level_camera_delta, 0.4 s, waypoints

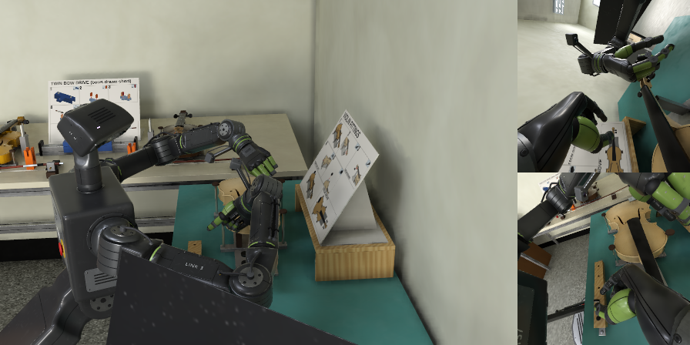R -137 759 1483, -79 61 -7, 18 34 92, 8, tips 15 31 124, 16 64 126, 6 43 74, -10 40 66, -22 39 60. L 19 700 1600, 57 78 -24, -10 36 93, 10, tips 15 -29 124, 15 -65 125, 6 -44 74, -10 -40 66, -21 -39 60. Base. Camera 931, -1 38 93, 100 2 0

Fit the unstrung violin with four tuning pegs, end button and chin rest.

R448536510530472477501t500500500i500500500m500500500r500500500l500500500 L500500500500500500501t500500500i500500500m500500500r500500499l500500500 B500500500
